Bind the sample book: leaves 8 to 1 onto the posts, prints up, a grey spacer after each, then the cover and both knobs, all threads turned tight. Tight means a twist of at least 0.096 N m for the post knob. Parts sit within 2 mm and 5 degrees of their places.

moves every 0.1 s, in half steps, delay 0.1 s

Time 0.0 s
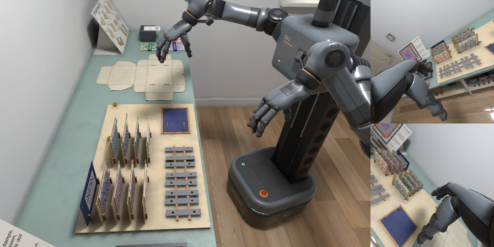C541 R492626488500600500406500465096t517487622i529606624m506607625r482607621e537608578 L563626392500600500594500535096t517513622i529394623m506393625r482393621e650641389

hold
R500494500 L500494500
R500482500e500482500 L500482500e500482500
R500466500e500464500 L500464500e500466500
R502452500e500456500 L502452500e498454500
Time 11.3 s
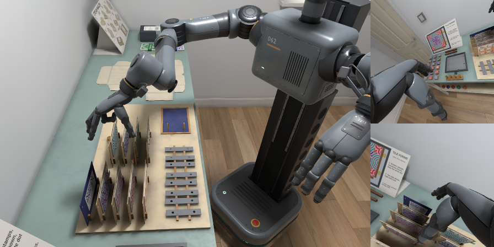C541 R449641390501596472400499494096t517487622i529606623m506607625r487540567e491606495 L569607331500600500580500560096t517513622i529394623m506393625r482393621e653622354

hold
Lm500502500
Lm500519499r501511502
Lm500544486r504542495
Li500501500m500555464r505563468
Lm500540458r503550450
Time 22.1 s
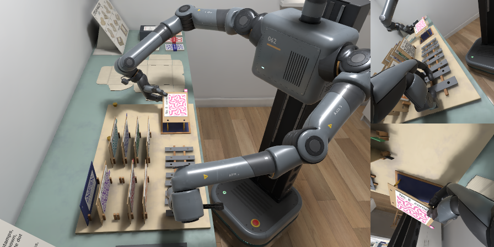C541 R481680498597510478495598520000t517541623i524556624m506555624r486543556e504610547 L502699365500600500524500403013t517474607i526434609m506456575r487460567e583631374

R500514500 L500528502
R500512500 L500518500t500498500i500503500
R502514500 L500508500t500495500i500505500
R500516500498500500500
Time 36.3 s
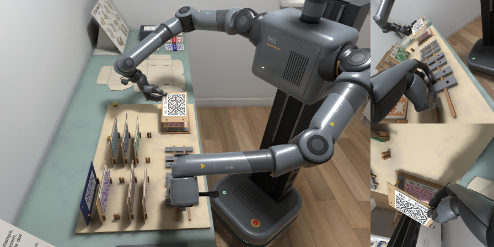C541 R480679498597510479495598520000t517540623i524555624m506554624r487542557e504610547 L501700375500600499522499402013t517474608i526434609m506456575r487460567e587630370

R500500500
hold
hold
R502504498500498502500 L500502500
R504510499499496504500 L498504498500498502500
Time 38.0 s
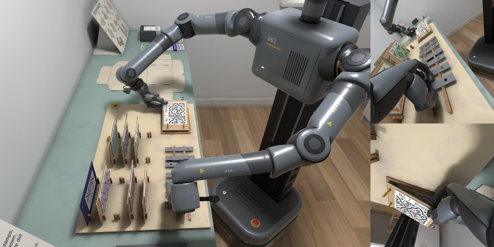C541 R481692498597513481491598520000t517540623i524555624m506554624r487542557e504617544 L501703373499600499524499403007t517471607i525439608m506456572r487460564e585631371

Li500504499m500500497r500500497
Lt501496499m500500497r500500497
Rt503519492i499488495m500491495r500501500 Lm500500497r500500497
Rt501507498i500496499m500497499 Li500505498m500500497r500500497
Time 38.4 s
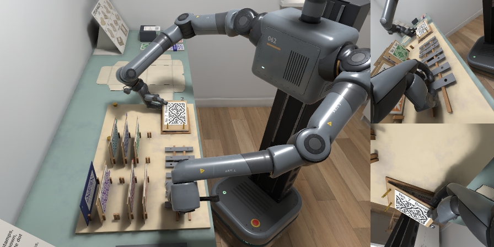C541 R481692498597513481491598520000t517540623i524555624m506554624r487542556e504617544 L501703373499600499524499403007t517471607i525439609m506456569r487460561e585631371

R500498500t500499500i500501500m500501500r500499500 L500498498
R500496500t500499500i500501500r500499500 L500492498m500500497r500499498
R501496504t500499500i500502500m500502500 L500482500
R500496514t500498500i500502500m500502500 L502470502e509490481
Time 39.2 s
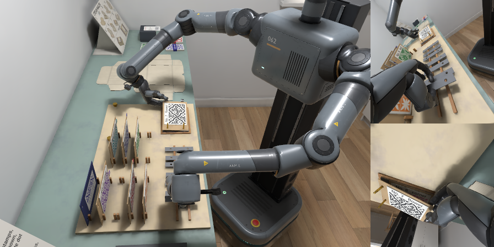C541 R480690507597513481491597520013t517533623i525562625m506562625r487541561e505613548 L501693374499600498524499403008t517471608i525439609m506455563r487458557e589628366

R498444526496498522500r500499505 L496472546
R493420491495496528500 L496482572
R484410459495496532500r500500502 L493490590
R476414435495498532500 L491496592
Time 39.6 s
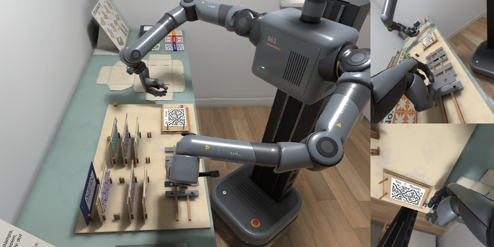C541 R478675506593532483471594517014t517532623i525562625m506562625r487540566e509596556 L500689389499600498524499403008t517471608i525439609m506455563r487458557e590630366

R470424422493498527500 L490500586500500498500
R467430416494498525500 L493502582e488508514
R466434413496498526500 L493500580e488504512
R466442409496498526500 L492500584
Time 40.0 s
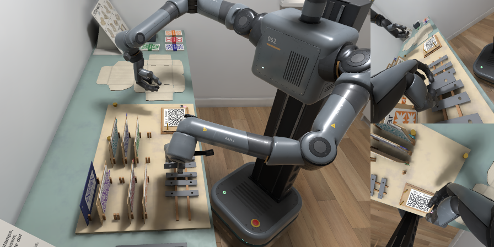C541 R471660488585550483451586512014t517532623i525562625m506562625r487540566e508592554 L498689407500600498524498403008t517471608i525439609m506455563r487458557e588632369

R465452405493498527500 L492502588502500500500
R462470400493496529500 L491502594
R462488398495496532500 L492502596
R462496396495498532500 L490500598
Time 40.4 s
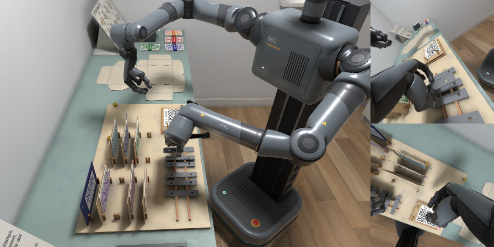C541 R462653466572567483433574508014t517532623i525562625m506562625r487540566e501599545 L496689428500600499524499403008t517471608i525439609m506455563r487458557e584634376

R462496396493498531500 L490500596500500500500
R462498396493498531500e472522439 L490500596
R462500396493498531500 L492500596
R460500396492498533500 L493500594
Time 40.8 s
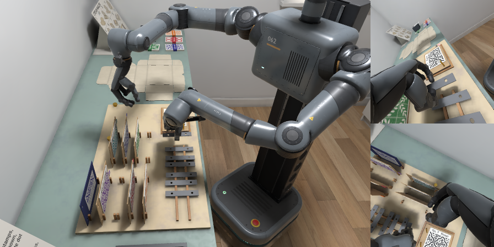C541 R453653443555581481418557503014t517532623i525562625m506562625r487540566e495605531 L495689449500600499524499403008t517471608i525439609m506455563r487458557e577635385

R462500396494498534500 L492502588
R462500396494498534500 L492504572
R462502396492498533500 L495506552
R462502396492498533500 L499506530
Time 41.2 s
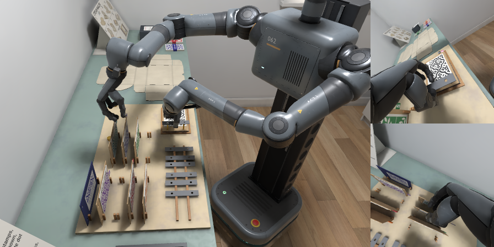C541 R443653421535591478406535499014t517532623i525562625m506562625r487540566e491609513 L493690465500600499524499403008t517471608i525439609m506455563r487458557e572636395

R462502396494498534500 L500506512
R462502396494498534500e502502413
R464504401495498532500
R469504416493498531500
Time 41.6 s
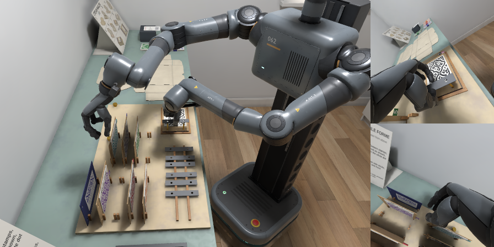C541 R434653398513596475401512496014t517532623i525562625m506562625r487540566e492610494 L493690467499600499524500403008t517471608i525439609m506455563r487458557e572636396

R478504438493498527500
R487502469497498518500
R493504493499500508500
hold
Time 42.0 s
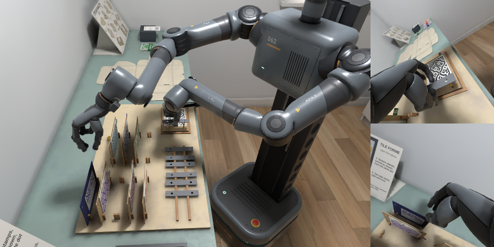C541 R431653389501596473400499494014t517532623i525562625m506562625r487540566e493611487 L493690467499600500524500403008t517471608i525439609m506455563r487458557e572636396

R500504502 L500500500500500498500
L500500500
hold
hold
hold
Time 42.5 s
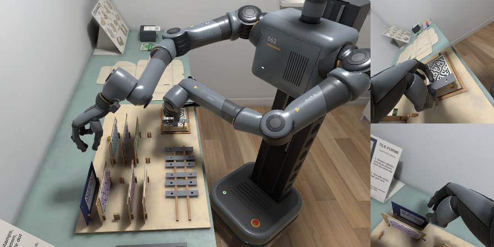C541 R431653389500596473400499494014t517532623i525562625m506562625r487540566e493611487 L493690467500600500524500403008t517471608i525439609m506455563r487458557e572636396

L500502500502502500500
L500504500504504501500
L500506500504504501500
L500506500504504501500
L500508500
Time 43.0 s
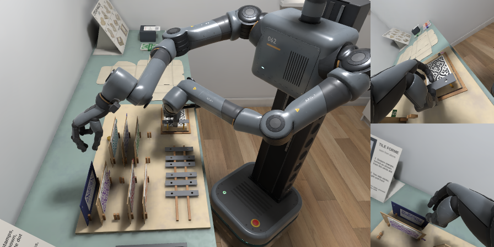C541 R431653389500596473400499494014t517532623i525562625m506562625r487540566e493611487 L493691467500600502521502402008t517471608i525439609m506455563r487458557e572636397

L500510500
L500510500
L500512500
L500520500
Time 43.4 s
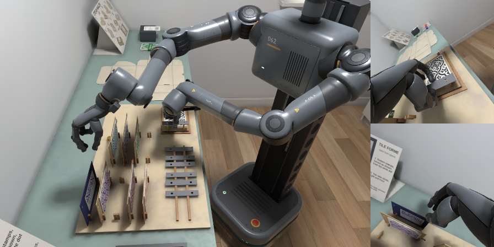C541 R431653389500596473400499494014t517532623i525562625m506562625r487540566e493611487 L493694467500600503521503402008t517471608i525439609m506455563r487458557e572637398

L500526500e499500504
L500522500e498496500
L500514500e496494497
L500508500
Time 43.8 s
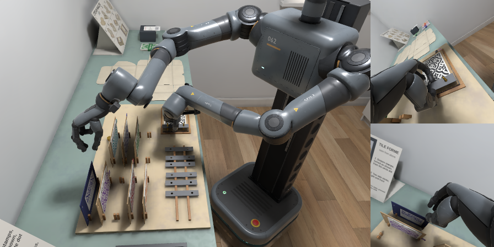C541 R431653389500596473400499494014t517532623i525562625m506562625r487540566e493611487 L493699467500600503521503402008t517471608i525439609m506455563r487458557e572637398

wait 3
Lt501497499i500502499
Lt500499500i500501500
Lt500501500i500499500
Lt500502500i500498500
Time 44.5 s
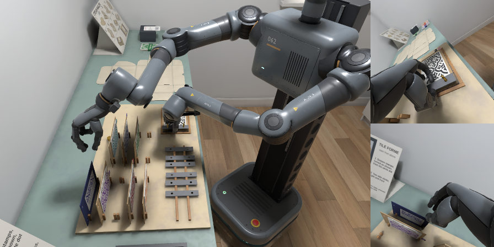C541 R431653389500596473400499494014t517532623i525562625m506562625r487540566e493611487 L493699467500600503521503402008t517471608i525439609m506455563r487458557e572637398

Lt500503500i500497500
Li500495500m500501505r500501504
Lm500502507r500501505
Lm500501508r500501505
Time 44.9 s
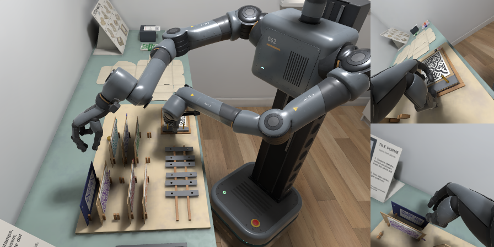C541 R431653389500596473400499494014t517532623i525562625m506562625r487540566e493611487 L493699467500600503521503402012t517474608i526435609m506456566r487459559e572637398

Lm500500506r500501506
Lm500500504
L502498500m500500503
L502494498r500500502
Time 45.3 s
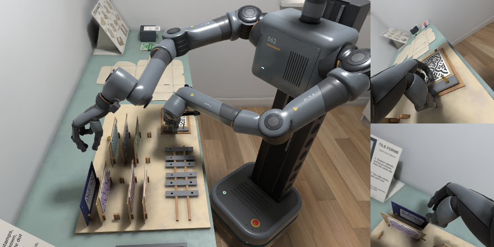C541 R431653389500596473400499494014t517532623i525562625m506562625r487540566e493611487 L493699467500600503521503402013t517474608i526433609m506457574r487460566e572637398

L500482498
L498462500
L502454488
L505462468
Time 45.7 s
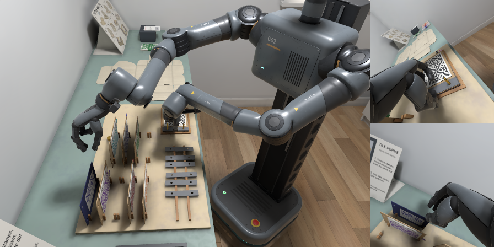C541 R431653389500596473400499494014t517532623i525562625m506562625r487540566e493611487 L493693467500600503521503402013t517474608i526433609m506457575r487460567e572635395

L506476440498500500500
L509490410498498500500
L512498392
R502502500 L513500387500498500500
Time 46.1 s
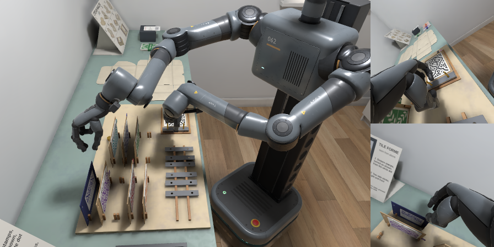C541 R430653389500596473400499494014t517532623i525562625m506562625r487540566e493611487 L494689451499600501522502402013t517474608i526433609m506457575r487460567e577634384

R510510502 L512500389e533490447
R524526502 L512500389498500500500
R532542503500500498500 L512498390498498500500
R532554503 L512500390498498500500
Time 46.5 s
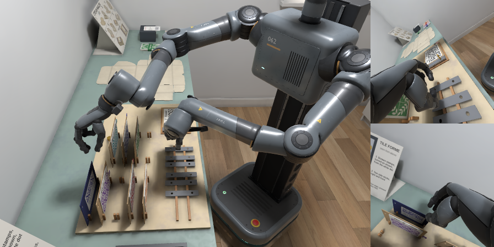C541 R435659389501596473400499494014t517532623i525562625m506562625r487540566e494614489 L497689423499600501523501403013t517474608i526433609m506457575r487460567e585633373

R524560502 L510500388
R512564500e508524501 L510498388498498500500
R502560498t500504500i499494500m500495500e509518497 L512504390
R502554500e507518493 L512516392
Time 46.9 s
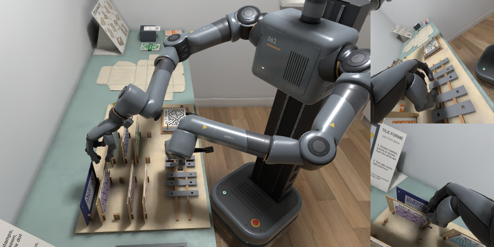C541 R438670390501596473400500494014t517532623i525562625m506562625r487540566e495620489 L499689402499600500524500403013t517474608i526433609m506457575r487460567e590630367

R502542500t500504500i499494500m500495500 L509532406
R500524500t500504500i499494500m500495500 L507544434498498500500
Rt500504500i500495500m500495500 L504542464
R500500502t500500499i500498499m500499500 L502526486
